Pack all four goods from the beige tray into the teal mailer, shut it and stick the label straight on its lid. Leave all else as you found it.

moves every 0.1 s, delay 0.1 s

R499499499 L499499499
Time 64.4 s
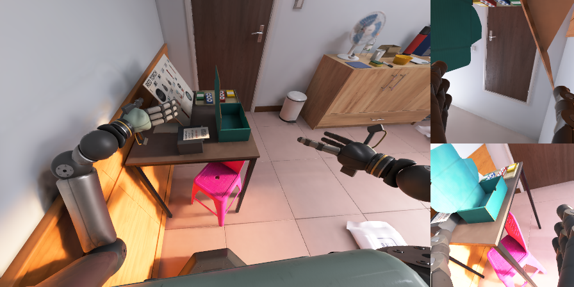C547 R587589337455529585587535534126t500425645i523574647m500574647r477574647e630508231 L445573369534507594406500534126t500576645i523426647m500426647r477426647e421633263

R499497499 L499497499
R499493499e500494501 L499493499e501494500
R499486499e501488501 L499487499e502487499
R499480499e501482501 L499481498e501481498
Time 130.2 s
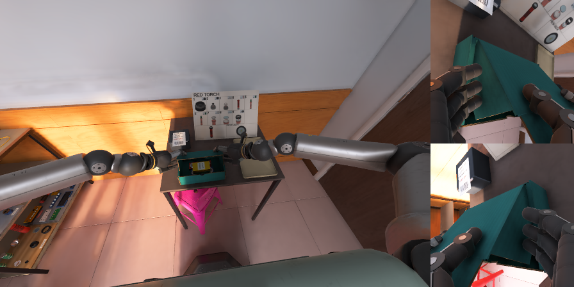C547 R508637361443567547579561509051t500465645i523533646m500533647r477533647e618570302 L457636355544567560578439510051t500535645i523467647m500467647r477467647e365569270

R503512493497496482500r500500499 L498513493493504517500r500500499
R504515493496500482500 L498514492492500516500r500499500e519490531
R504517492496504483500 L498516491492497515500
R503518492497505486500r500501500 L499518492494496513500
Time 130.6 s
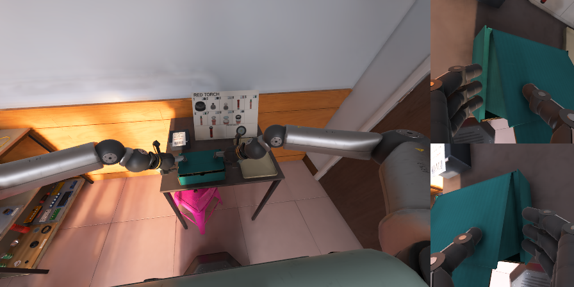C547 R509644358460582542591540510051t500465645i523533646m500533647r477532646e608568311 L456643352529581551591460512050t500535645i523467647m500467647r477468646e372566281

R502517493498504490500t500502500 L500518493496496510500
R501511495499502494500 L500511495
L500503497499499502500
hold
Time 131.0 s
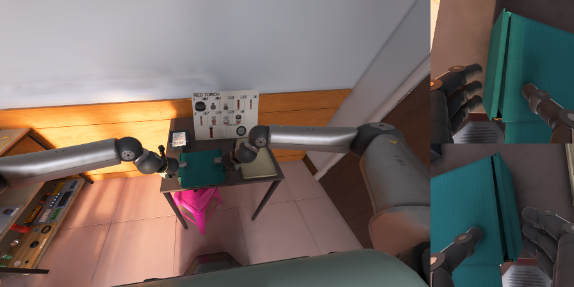C547 R510650356472587541596528505051t500465645i523533646m500533647r477533646e602568314 L456649350518586547594471518050t500535645i523467647m500467647r477467647e376567286

L501499499t500499499
hold
hold
hold
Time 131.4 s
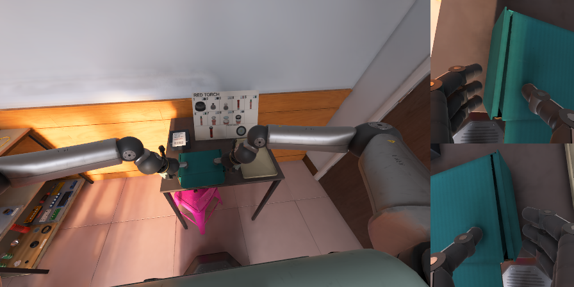C547 R510650356473587541596528505050t500466645i523533646m500533647r477533646e602568315 L456649350517587547594471518049t500534644i523467647m500467647r477467647e377567287

R500499499 L501498499t500501500
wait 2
R500499499 L500499499
hold
R501499499t500497499i500503500m500503499r500503500 L500491497t500497501i500504500m500504500r500504500
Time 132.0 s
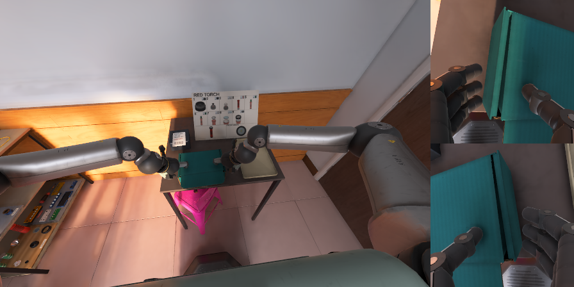C547 R510650356473587541596528505050t500466645i523533646m500533647r477533646e602568315 L456649350517587547594471518050t500534644i523467647m500467647r477467647e377566287

R503500499t500492499i500507500m500506499r500507500 L500475493499499499500t500494501i500507500m500507500r500507500
R505501499t500487499i500510500m500509500r500510500 L505468487496494497500t500490501i500510500m500510500r500510500
R504501499t500483499i500511500m500511500r500512500 L514473479490485493500t500489500i500512500m500512500r500511500
R503500499t500481499i500512500m500512500r500512500 L522482474485479489500t500488500i500512500m500512500r500512500
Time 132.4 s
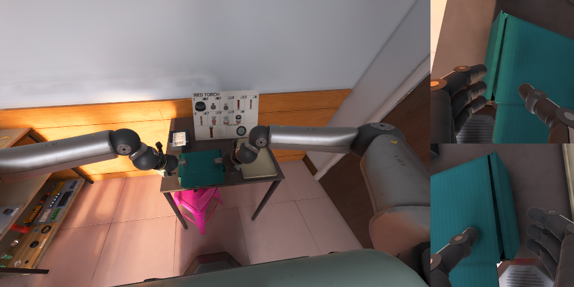C547 R512651356473587541596528504068t500456644i523542647m500541647r477542647e604569314 L459638344518589543590468530033t500527645i523476647m500476647r477476647e378561289

R503500500t500480499i500511500m500512500r500511500 L525489474483476488500t500496499i500502500m500502500r500502500
R503500499t500484499i500508500m500508500 L525494474483475487500t500486496i500507498m500507498r500507498
R503500499t500489499 L525495475483475487500t500498500i500503500m500503500r500502500e513500511
R503500499r500502500 L525497477483476487500t500496500i500505500m500505500r500505500e511501509
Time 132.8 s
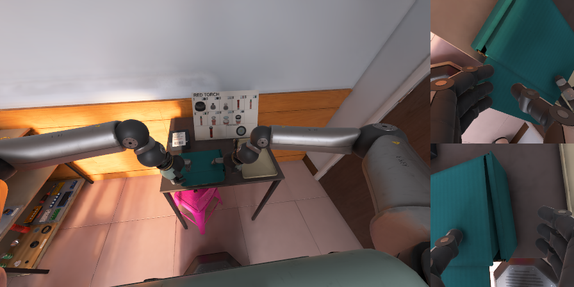C547 R513651356472587541596528505098t500437643i523552647m500552647r477552647e604569313 L469635333523594527565465567015t500516643i523484646m500483646r477483646e383560294

R504500499t500499500 L525499483484476487500t500497500i500502500m500502500r500502500
R504500499t500502501 L524502489483475487500t500484494i500508497m500508497r500509497
R503500500t500505501 L523504494483475487500t500499501i500501500m500501500r500501500
R502501500t500507501 L523505496483475487500t500495498i500504499m500504499r500504499
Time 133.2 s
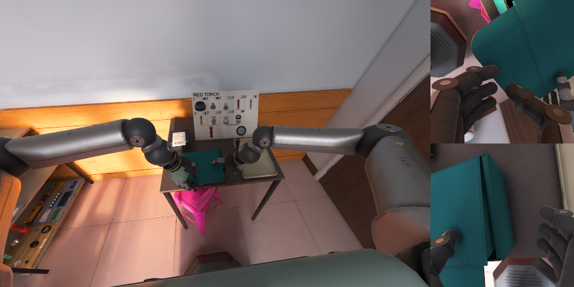C547 R514651356472587541596528505099t500436643i523553647m500552647r477553647e606568312 L480636328534593514530476592002t500509642i523489645m500489645r477489645e386564297

R502501499t500508501 L522506498484476487500t500507503i500497502m500497502r500497502
R502493502t500509502e499492502 L521507499484477488500i500498501m500498501r500498501
R500479507t500509502 L521511498484478488500
R492469513500497499500t500507501 L515516499487484491500
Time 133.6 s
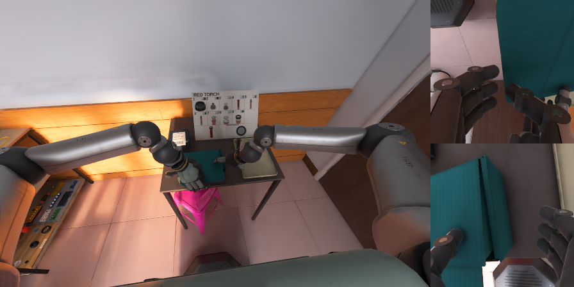C547 R515647358472587541596528505092t500443645i523553647m500552647r477553647e606565312 L490639327547588505493498600010t500514644i523487646m500487646r477487646e388572296

R481468517498492497500t500504500 L507522498491493495500
R469476521497487496500t500501500 L501519499495498498500
R459489522496482494500t500499500 L499510499
R454497520496479493500 Lt500501501
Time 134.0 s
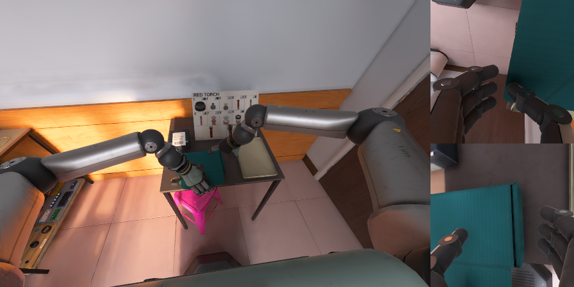C547 R503638366471590532595523521089t500446645i523553647m500553647r477553647e593559320 L492647327551586500486508599011t500515644i523486646m500486646r477486646e389578295

R453499519496478493500
R453499520496477493500
R454500520496478493500 Lt500501501
R454502520497478494500
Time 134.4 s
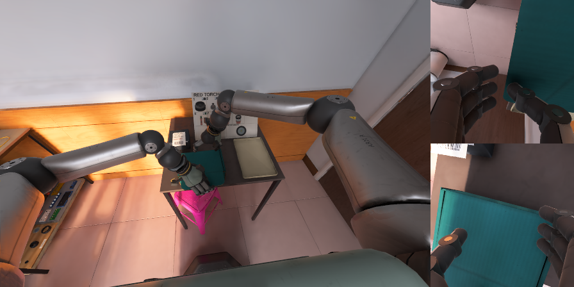C547 R483638375472595516585516551089t500446645i523553647m500553647r477553647e566555328 L491647327551586500486508599011t500515645i523486646m500486646r477486646e389578295

R457507518497480494500e418490498 Lt500501500
R468514512498485495500e429496494
R484520504500492498500
R497524496 Lt500501500
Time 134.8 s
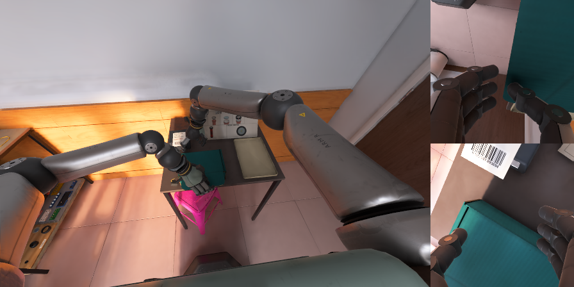C547 R469645380476597506572513569089t500446645i523553647m500553647r477553647e541554326 L492647327551586500486508599012t500516645i523486646m500486646r477486646e390578295

R504517492
R504510492
R502506494
R500504496500500500500
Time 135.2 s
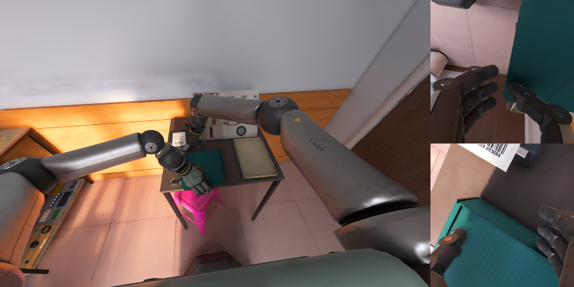C547 R469650378476597507572513569089t500446645i523553647m500553647r477553647e541558327 L491647327551586500486508599012t500516645i523486646m500486646r477486646e389578295

hold
hold
hold
L501505499508500501500
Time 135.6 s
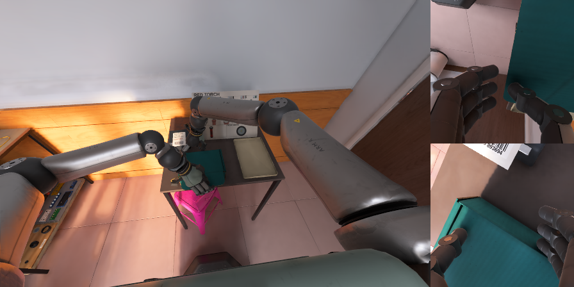C547 R469651378476597507572513569090t500445645i523553647m500553647r477553647e542558327 L492647327551586500486508599012t500516645i523486646m500486646r477486646e389578295

L500510498515501502500
L500512497518501503500
L500513498519500503500
L500513499520500503500
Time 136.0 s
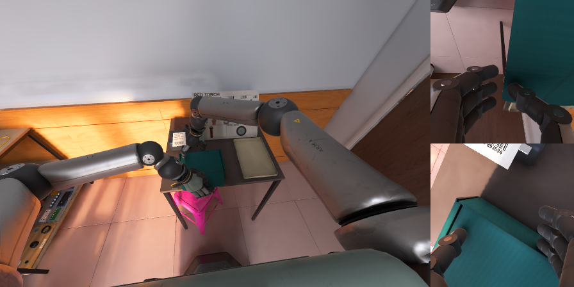C547 R469651378476597507572513569090t500445645i523553647m500553647r477553647e542558327 L491651327548585521487483598011t500515645i523486647m500486647r477486646e386582291

L500513500520500502500t500501500
L500513502519499502500e493517484
L500513503519499503500t500502501e494517484
L500513505519500503500
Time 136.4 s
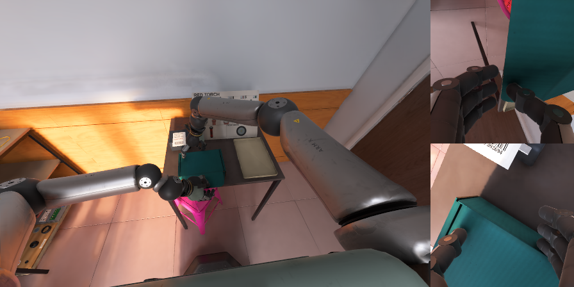C547 R469651378476597507572513569090t500445645i523553647m500553647r477553647e541558327 L491656328545577545488455589010t500514644i523486647m500486647r477486646e383589284

L500512506519500502500t500503502
L500511507519500502500
R502499498 L498509508518499503500t500504502
R503498499497499503500r500498500 L497499508512499502500t500505502
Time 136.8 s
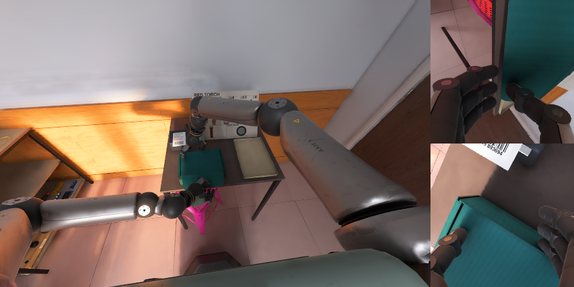C547 R469651378476597507571513569090t500445645i523553647m500553647r477555647e542558327 L491660331543565563491433574009t500513644i523486647m500486647r477486646e382597276

R504497500494499506500r500497500 L498489508506499501500t500506502
R504496500493499507500r500496500 L499484508503499500500t500506502
R504496499493499507500r500495500e503498501 L500482508503499500500t500505502
R503496498493499508500r500494500e504497502 L500480508503500500500t500501500i500504499
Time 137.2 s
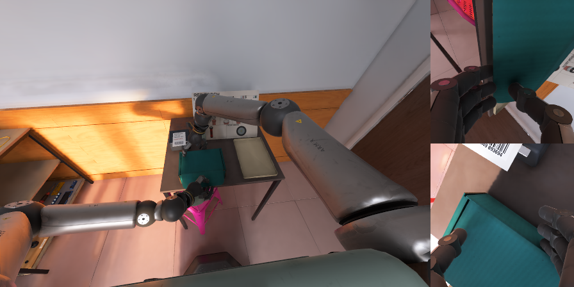C547 R470649379467594498568525569090t500445645i523553647m500553647r477557646e544558327 L490655332541561567491429570016t500518646i523482648m500484647r477486646e381596276

R504495498493498508500r500492501e504498500 L500481509503500500500t500498499i500506498
R504496498493499507500r500490501e502500500 L499482511504500501500i500507498m500503500e499490507
R504496498493499507500r500489501e501501500 L499483512505499501500
R503496498492499507500r500488501e499501500 L499484514505499501500i500508498m500504500
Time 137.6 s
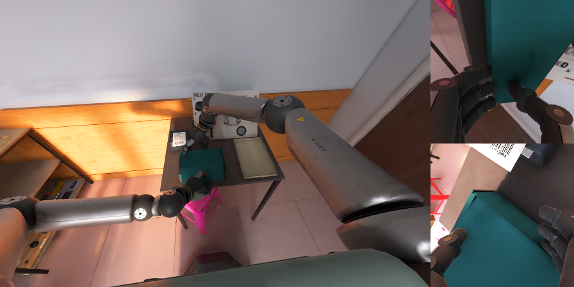C547 R471647379458590489562538569090t500445645i523553647m500553647r477558646e546557327 L490647335541558570491426567015t500517645i523482648m500484647r477486646e380593278

R503496497492499507500r500487502e498502500 L499486515503500500500t500499500i500509497
Rr500486502e499504500 L499489515496500499500t500498500i500510497m500505499e500479513
R501499496497501502500r500485502 L499492515489500499500i500511496m500506498
Rr500483501 L498496513484499499500i500513495
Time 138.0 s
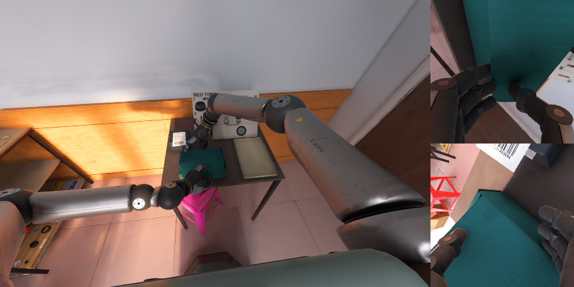C547 R472646380452586483558545568090t500445645i523553647m500553647r477559646e546557328 L490642340543561567491429570014t500516645i523479649m500484648r477486646e380587282

Rr500481501 L496500510483499499500i500515494m500506498
L497500506488499499500i500513495m500499500
Rr500486500 Lt500502501i500507497
Rr500489500 Lt500504502i500499501
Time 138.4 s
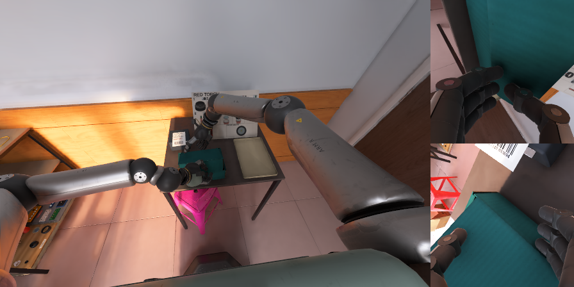C547 R471646379452586482558546567090t500445645i523553647m500553647r477549647e546557327 L489642342544570557489442581005t500511643i523494643m500488646r477486646e381582286

Rr500491500 Lt500506502i500495502
R501499496r500493500 Lt500507503i500493503
Rr500494500 Lt500508503
Rr500495500 L501497502499500500500t500509503
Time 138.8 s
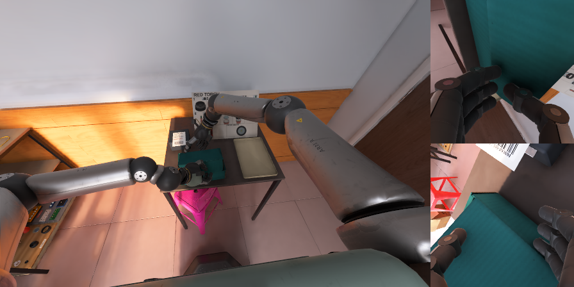C547 R471647379452586482558546567090t500445645i523553647m500553647r477548647e546557327 L489643342543570556489442581006t500511643i523488646m500487646r477486646e382582286

Rr500496500 L501494501498500500500t500510503i500498501
Rr500496500 L501492502497500500500t500510503
Rr500497500 L500492503497500500500t500510503
Rr500497500 L500492505497499500500
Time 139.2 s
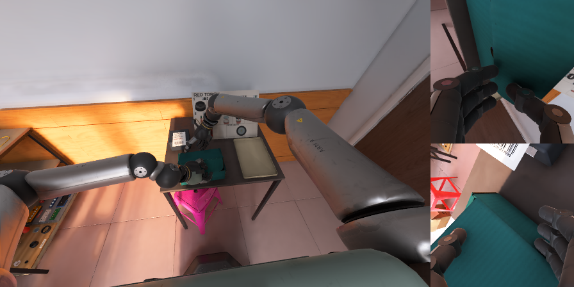C547 R471646379452586482558547567090t500445645i523553647m500553647r477550647e546557327 L489640342544572553489445583010t500515644i523486647m500487646r477486646e382580288

Rr500497500 L500493505497499499500t500509503
Rr500497500 L500493506497500499500
Rr500497500 L499493506497500500500
Rr500497500 L499495505
